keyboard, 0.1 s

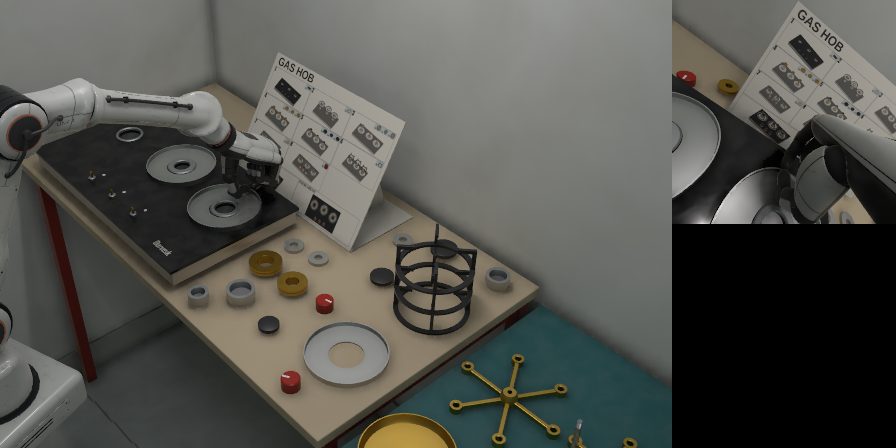R -187 1131 1584, -2 100 -1, 77 3 64, 0, tips 24 54 154, 26 77 157, 9 64 89, -13 61 79, -31 59 72. Base. Camera 1187, 0 61 79, 100 0 0

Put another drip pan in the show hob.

> z8 thumb 0 -7 1 index -1 10 0 middle 0 1 4 ring -1 0 1 little 0 -1 1
